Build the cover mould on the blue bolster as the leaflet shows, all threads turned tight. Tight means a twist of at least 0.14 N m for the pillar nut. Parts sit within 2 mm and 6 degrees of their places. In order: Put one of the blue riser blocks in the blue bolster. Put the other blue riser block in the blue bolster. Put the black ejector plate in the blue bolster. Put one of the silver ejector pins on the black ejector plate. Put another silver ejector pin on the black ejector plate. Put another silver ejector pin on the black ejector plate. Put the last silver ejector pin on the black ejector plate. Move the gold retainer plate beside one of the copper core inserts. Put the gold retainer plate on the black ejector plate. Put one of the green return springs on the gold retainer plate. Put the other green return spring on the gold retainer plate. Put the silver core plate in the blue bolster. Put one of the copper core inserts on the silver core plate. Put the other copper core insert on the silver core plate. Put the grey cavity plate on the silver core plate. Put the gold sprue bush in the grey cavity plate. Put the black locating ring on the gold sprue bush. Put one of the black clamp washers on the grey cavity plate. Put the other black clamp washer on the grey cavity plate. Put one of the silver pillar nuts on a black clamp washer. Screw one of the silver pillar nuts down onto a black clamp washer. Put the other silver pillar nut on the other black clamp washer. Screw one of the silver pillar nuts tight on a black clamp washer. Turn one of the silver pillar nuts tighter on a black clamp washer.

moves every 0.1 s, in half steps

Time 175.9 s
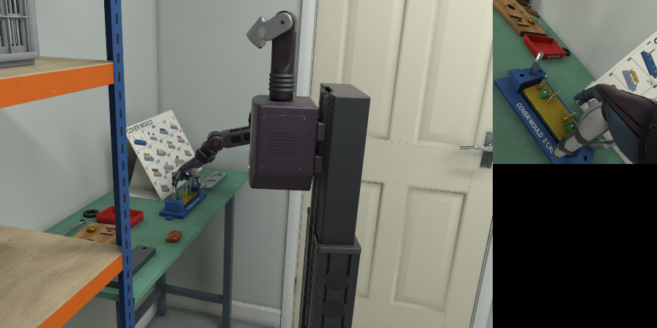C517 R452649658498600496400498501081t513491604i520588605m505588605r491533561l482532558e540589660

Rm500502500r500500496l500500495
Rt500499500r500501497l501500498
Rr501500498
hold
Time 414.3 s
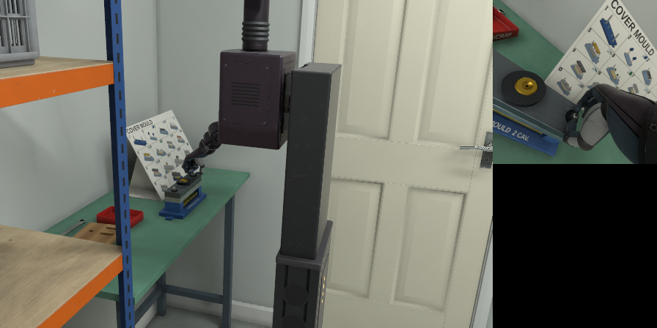C517 R456642673501600500408501539010t514524589i515555591m506536557r492536548l482534543e528557652

R499498498498468501500t500500501m500500503r500500501l500500501
R501498498500470500500m500500504r500497504l501499504
R500498500502470499500r500499503
R499498498500470500500m500500503r500499505
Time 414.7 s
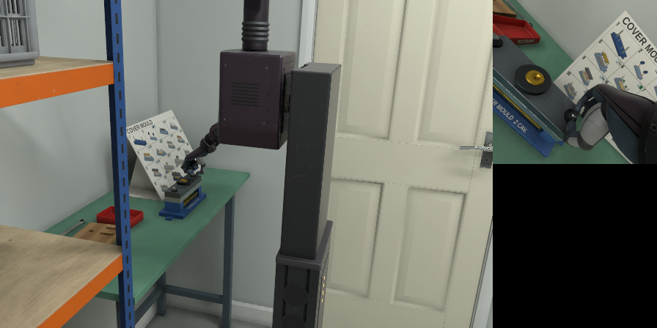C517 R456642673501600501402501517010t514524590i515556591m506536561r492534551l482533547e525554654

R499498496500470500500r500500504
R496500495500458500500t501499500l500500501e504534491
R496500495500440500500r500500502l500500501e501558483
R498498494498428501500t500502500i500498500l500500502
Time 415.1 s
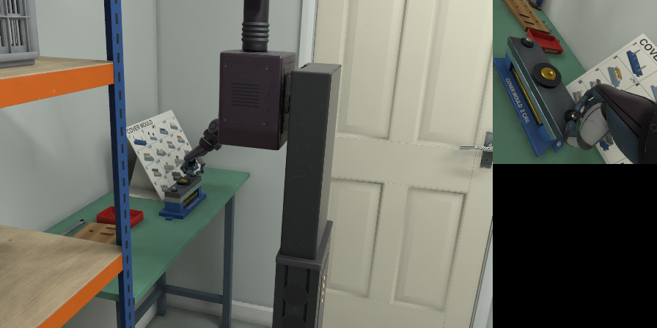C517 R455642673501600500401501487010t515523590i515556591m506536562r492534555l482533548e525560652

R499498496500416500500t500505500i500495500
R497500497500404500500
R497500497500426500500i501495500
R499498496499468498500i500501500
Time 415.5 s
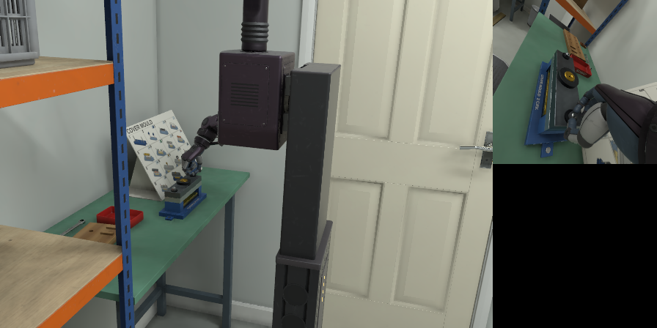C517 R454642673500600500427500431004t515527591i515551592m506536562r492534555l482533550e513571649

Rt500499499i500499499
Rt500502498i500496498m500500498r500500498l500500499
Rt501505497i502492496m500500497l500500498
Rt500503499i501494498r500500497l501500498
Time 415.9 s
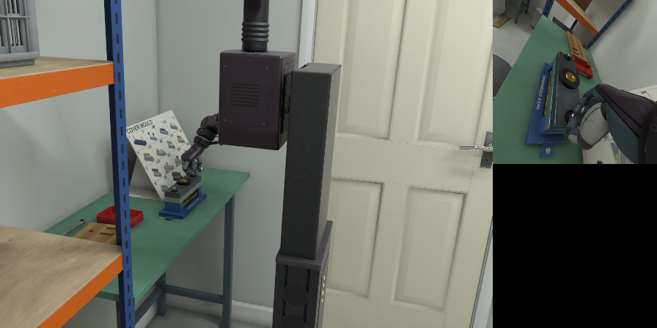C517 R455642673500600500428500431003t515528589i515551591m506536560r492534554l482533548e512571649

R501500498502514499500m500500497l501501498
R504500499502556499500t500501500i500497499r500500498l501500498
R504498499501588502500i500497499m500500497r500500498l500500498e577458514
R504498499501584502500t501503499i501496498r500500498l500500498
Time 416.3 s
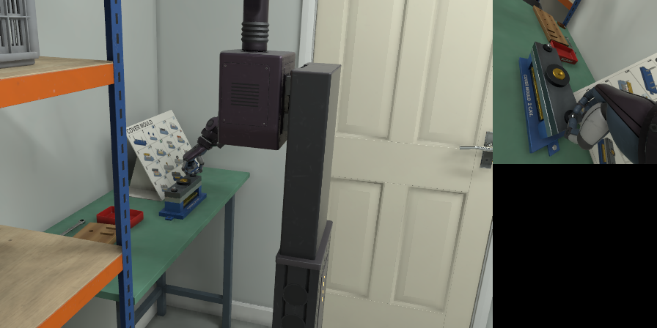C517 R455642673501600501408501461003t515528589i515550591m506536557r492534551l482534546e522566650

R502500499500572500500i501495497m500500497r500500498l500500498
R502500499500566500500t500504498i501493496r500500498
R503500497501554502500t500505498r500501498l500501498
R503500497501542502500i501492497m500501499
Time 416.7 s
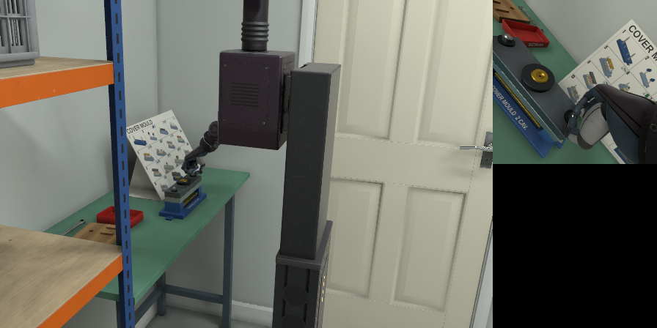C517 R455642673501600501400501508002t515529589i515551591m506536554r492534549l482534544e526556653

R503500495500534500500m500501499r500501499
R500500494500532500500m500501499
R500500494500532500500i502492496r499501499
R500500494500532500500t501505498
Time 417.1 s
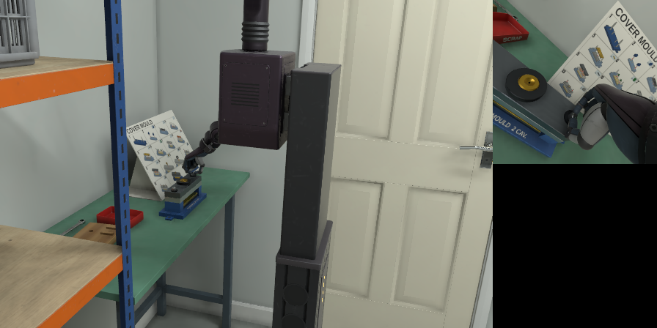C517 R455642673501600500407501535003t514528589i515550592m506538553r492535548l482535543e527555653

R501500496500534500500
R500502494500558500500
R500500494500590500500
R501500496502608501500
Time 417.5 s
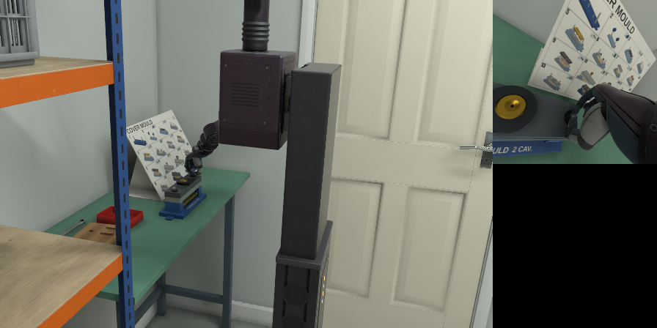C517 R456642673501600499436501577003t514528589i516550592m506538553r491535547l482535543e530563650

R501500496502610501500i500494496e477586463
R501498496502572499500t500502499i500497498
R499500496502518499500t499499500i500501500
R499500498500462500500t500497500i501503500
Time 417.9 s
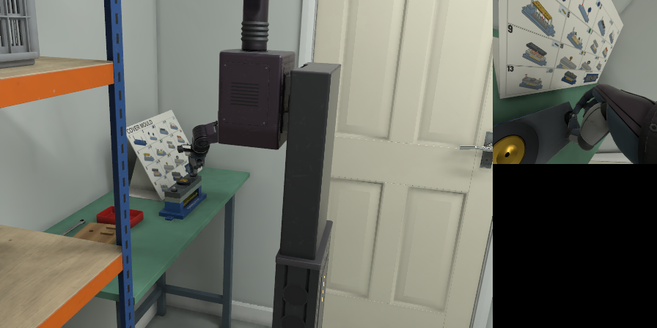C517 R456642672500600500467500595004t514528589i516551592m506538553r491535547l482535543e527574645

R500500500500418500500t500495501i500505500
R500500500499398498500t500496500
R499500498499396498500t500498500i499503500m500499503r500499502l500499502
R498498499498418501500m500499504r500499504l500498502
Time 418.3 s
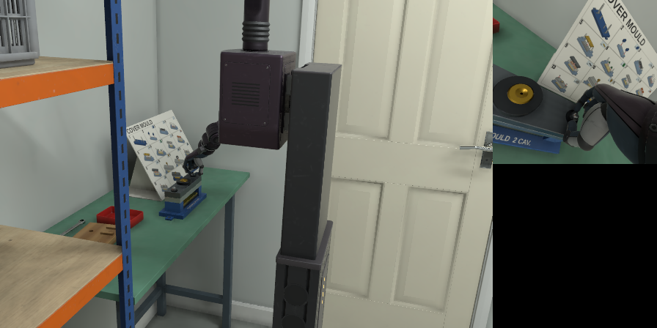C517 R456642672501600500417501556010t514524589i515555591m506537554r491535548l482534543e529560651

R498498501499448502500t500500501m500499504
R500498500501466502500m500500504r500500503l501499502
R502498499500470500500m500500504r500499502l500501503
R500496500500470500500t500499500m500500504r500499503l500501503
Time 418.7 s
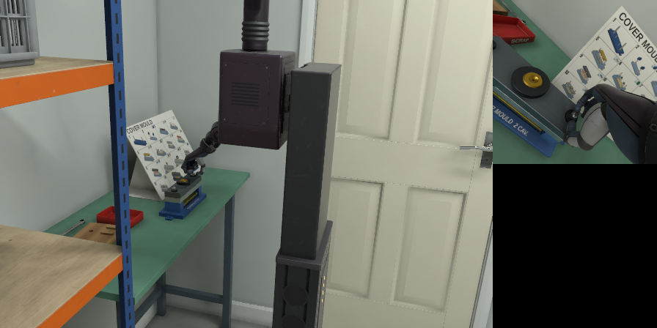C517 R456642673500600500404501526010t514524590i515556592m506536559r491534552l482533546e526554653

R499498498502472499500
R499500496502470499500l501499502
R496500495499460498500i499500500r500500501
R496498495498442499500l500500501e501554483
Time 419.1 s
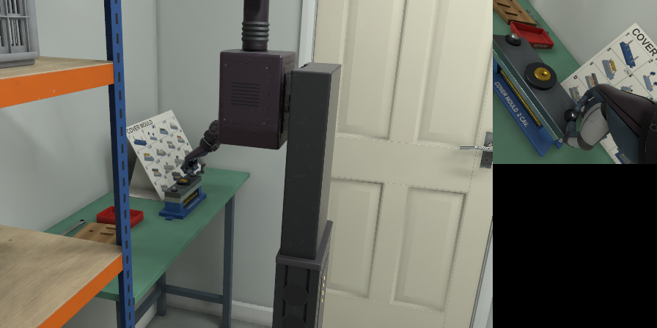C517 R456642673501600501400501502011t514523590i515556592m506536562r491533555l482533549e525556653

R496498495498430501500l500500501
R501500496501420502500t501504500i501495500
R498498499500406500500r500500501
R497498497500420500500i501495500
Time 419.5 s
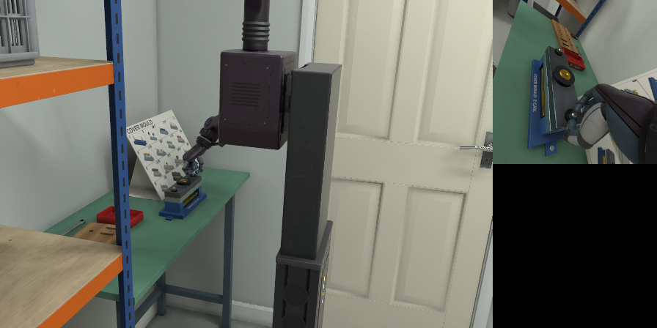C517 R455642673500600500421500439006t515526590i515553592m506536562r491533555l482533550e517569649

R498498494500458500500t500502501i500500499
hold
Rt500498500i500498500
Rt500502498i500494499m500500499r500501498l500500499
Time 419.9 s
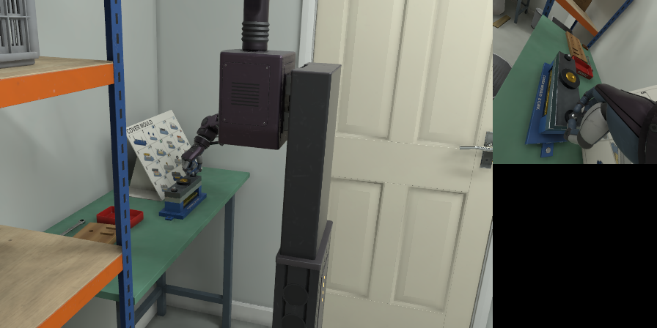C517 R455642673500600500428500431005t515526591i515552592m506536562r491533556l482533550e512570649

Rt500505497i501491497m500500497r500500497l501500498
Rt501506497i502492496
R502500499502508499500t501507497i502491496m500500497r500500498l501500498
R502500501502546499500m500500497r500500498l501500498
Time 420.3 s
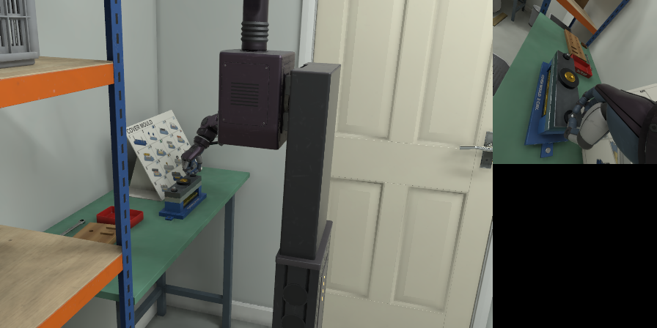C517 R455642673500600501423501436002t515528589i516550591m506536558r492534553l483533548e513570649

R504500501500584500500r500500498
R504500499498588501500m500500497r500500498l500500498e564454513
R503500497500574500500r500500498l500500498
R503502497502568499500
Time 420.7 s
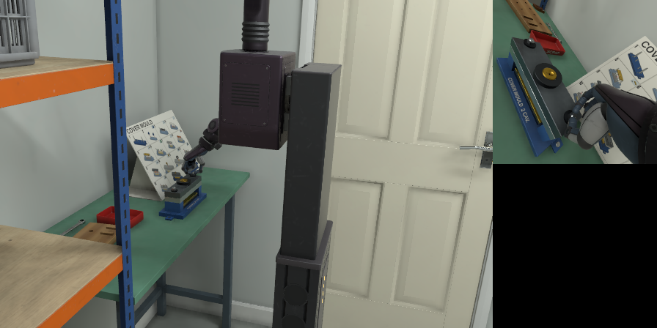C517 R455642673501600501400501490002t515529589i516550592m506537555r492533550l482533545e525561651

R503502497500558500500m500501498r500501498l500501498
R503500497499544502500
R503500495498536501500
R503500495500532500500
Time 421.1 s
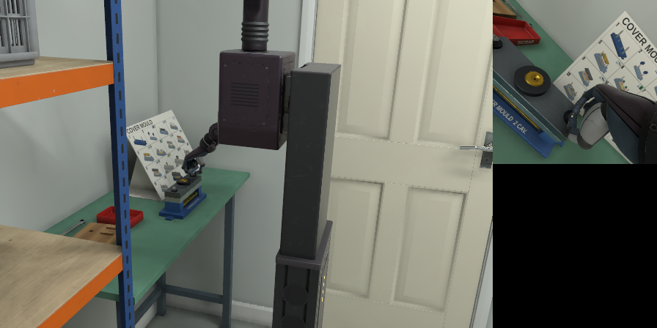C517 R455642673501600500403501523003t515529589i516550592m506538553r492534549l482534544e526554653

R500500494500532500500t500505498i501491495r500501499l500501499
R500500494500532500500
R501500496500532500500
R502502493500552500500
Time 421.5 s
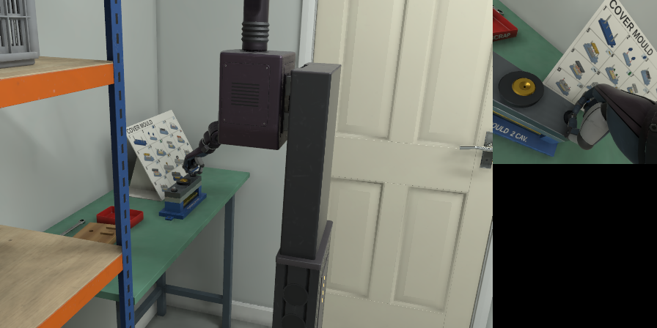C517 R456642673501600500412501547003t515528589i516550592m506538553r492535548l482535543e528557652

R502502493500586500500t501506498r500501499
R501500496502606501500
R501500496502612501500t501505498
R500500494501580502500t500503499i500496498e474562474
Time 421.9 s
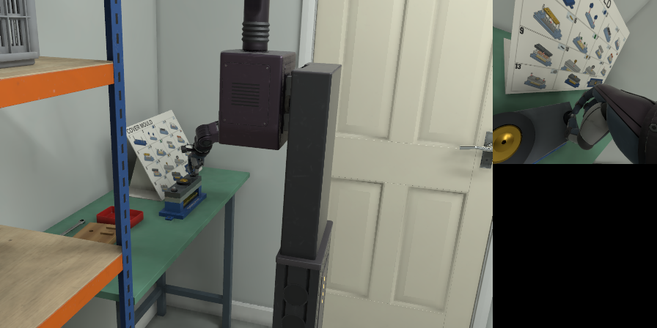C517 R456642673500600500468500595003t514528590i516549592m506538553r492536547l482535543e528572646

R498502494500526500500t500500499i500501500r500499500
R499502496499470498500t500498500i500503500
R499502498499424498500t500496500i500504500
R499500498498400499500
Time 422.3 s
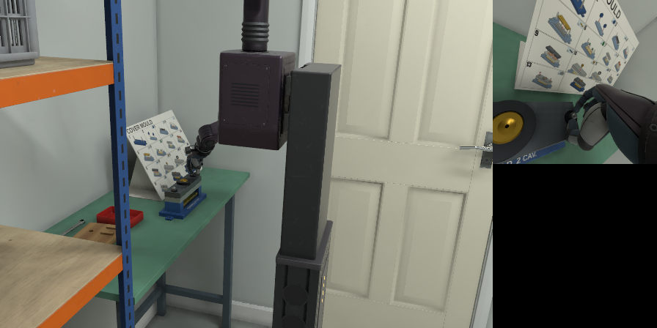C517 R456642673501600500440500580007t514525590i516553592m506538553r492535547l482535543e529569648

R497500497498396499500t500499500i499503500m500500501r500500501l500500501
R498500499498412501500
R498498501499442502500i500502500r500500501
R498498501501462502500i500502501
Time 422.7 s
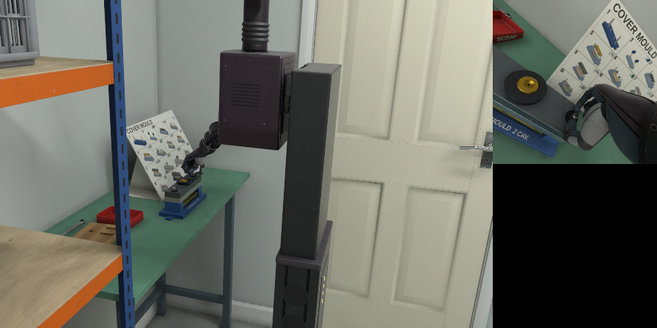C517 R455642673501600500406501535009t514525590i515555592m506538554r492535548l482535544e528556653

R499498498500470500500m500499503r500500502l500499502
R501498498500472500500t500499501i499500500m500499505
R500498500500470500500m500499506r500499505
R499498498500470500500m500500505l501498503
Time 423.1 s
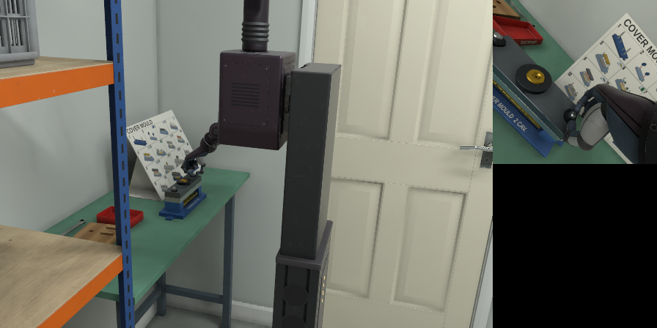C517 R456642673501600500401501517009t514524590i515556592m506536559r492534551l481534545e525554654

R498498494500462500500i500499500r500499504
R496498495500448500500
R496498495500436500500l500500501
R496498495500426500500
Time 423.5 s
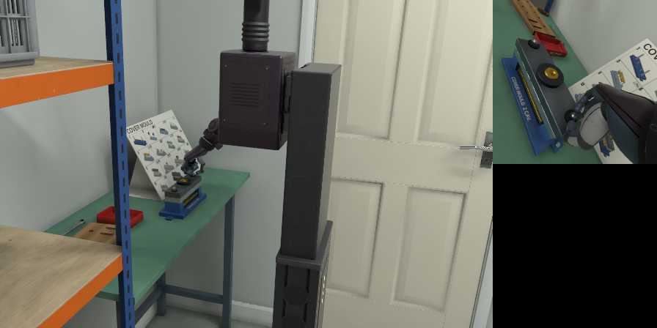C517 R455642673501600500404501473009t514524591i515555592m506536562r492533555l482532548e524561652

R497500497500412500500
R499500496500412500500l500501501
R499498496500444500500r500500501
hold
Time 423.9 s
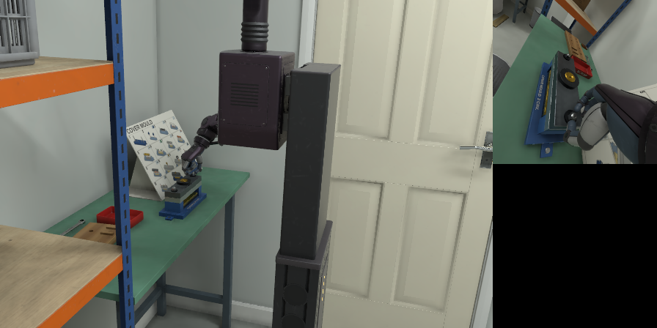C517 R454642673499600500428500431009t514524591i515555592m506536562r492533555l482533549e512569649

Rl500500501
hold
hold
R499500498499544498500
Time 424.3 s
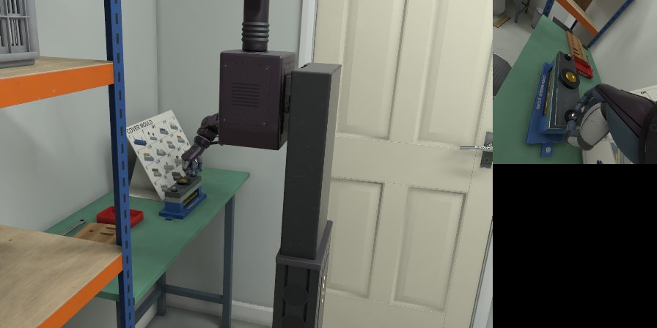C517 R455642673500600500425500434009t514524591i515555592m506536562r492533556l482533550e512569649

R500500500500586500500e576460512
R504498499502594501500
R505498496502586499500
R501498496501568502500
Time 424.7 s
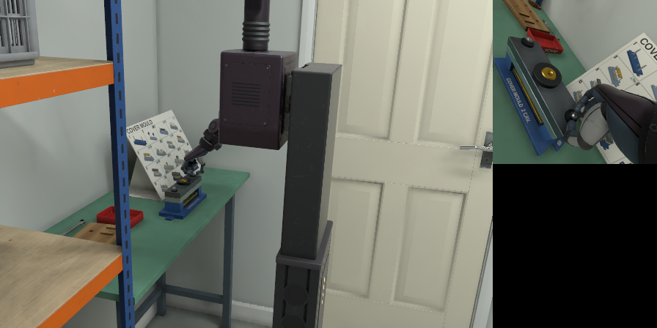C517 R456642673501600501400501494009t514524591i515555592m506536562r492533556l482533550e525559652

R499498498500534506500
R499500498500510506500
R499500498500500506500
R499500496500498506500
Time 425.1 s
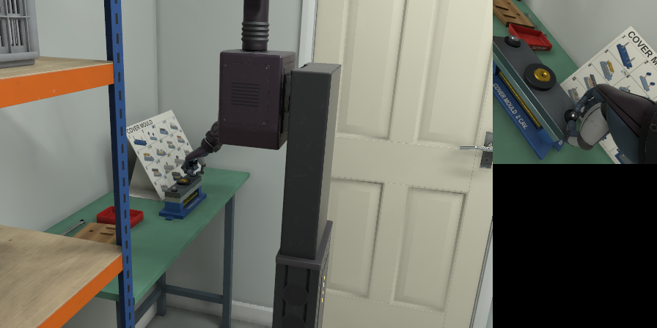C517 R455642673496600500400496503009t514524591i515555592m506536562r492533556l482533550e527557653

R499500496500500506500
R499500496502500506500
hold
hold
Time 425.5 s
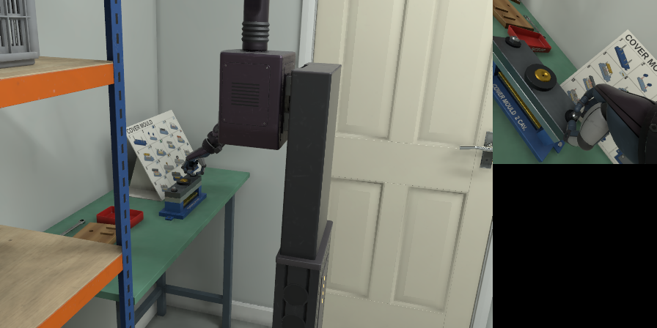C517 R455642673493600501400493503009t514524590i515555592m506536562r492533556l482533550e528558652

Rt501499500
Rt501504500i501495500
hold
Ri500495500
Ri500500499
Rt500498500i500499499
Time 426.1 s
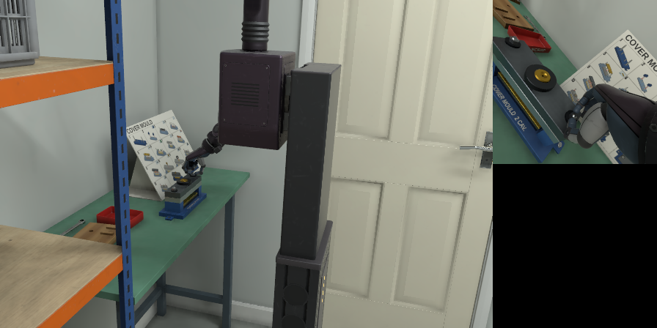C517 R455642673493600501400493502003t515528590i515551592m506536562r492533556l482533550e528558652

Rt501507496i502490495r500500499l500500499
Rt502517490i504480488m500500498r500500497l501500498
R499498498t504524483i506475480m500500497
Rr500500497l501501498
Rt504526481i506474478m500500497l501500498
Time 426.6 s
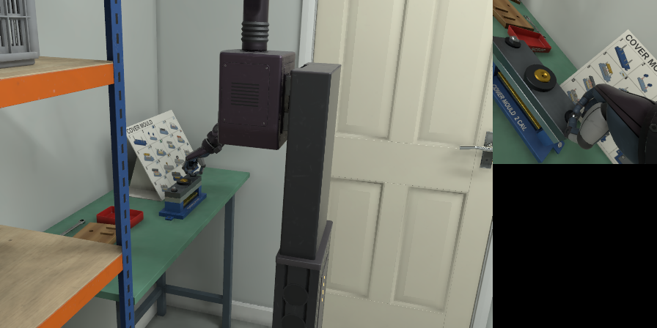C517 R455642673493600501400493502002t515529590i515550592m506537559r492533553l483533548e528558652

Rr500500498l500500498e507518494
Rm500500497r500500498l500500498e515528487
Re517532485
Rm500500497r499500498l500500498e514534484
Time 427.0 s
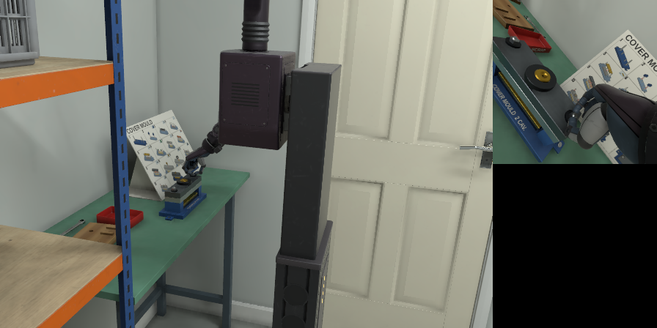C517 R455642673493600501400493502001t515529590i515550592m506537556r492533551l483533546e530562650

R499502498e512536482
R499508498e506532484
R499512498500506500500i506474477m500501499r500501499l500501499e502518491
R499512498499522498500
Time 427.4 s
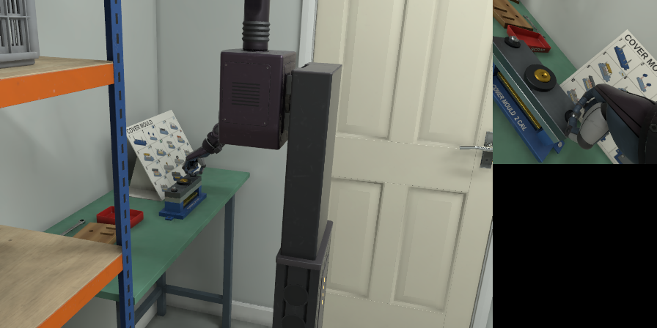C517 R455642673493600501400493504002t515530590i515551592m506537554r492533549l482533544e532567647

R501512498499534498500e499480511
R499512498498538501500e508498500
R499512496498538501500t505524482r500501499l500501499e520530482
R499512496500540500500
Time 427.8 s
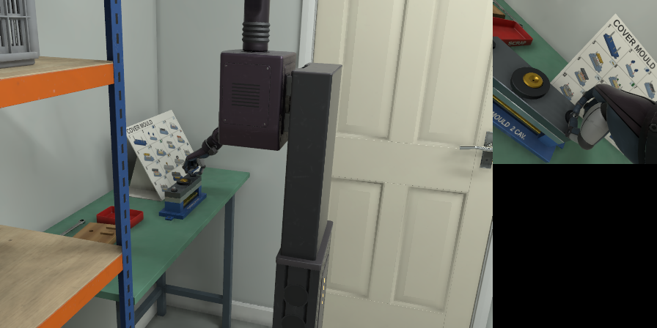C517 R455642673493600502405493530002t514530590i516551592m506538553r492534548l482534543e534566647

R499510498499536498500
R499510498499520498500
hold
Ri506474478r500501499
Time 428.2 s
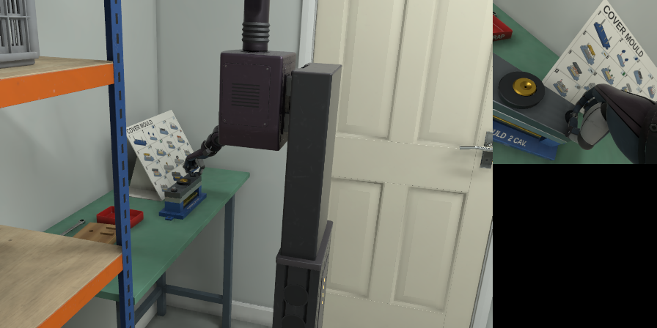C517 R456642673494600504411493545002t514529590i516551592m506538553r492535547l482535543e537574642

hold
Rt503516490i503482489
Rt500503499i500496499r500499501
Rt500498500i500502500
Rt500496500i500504500
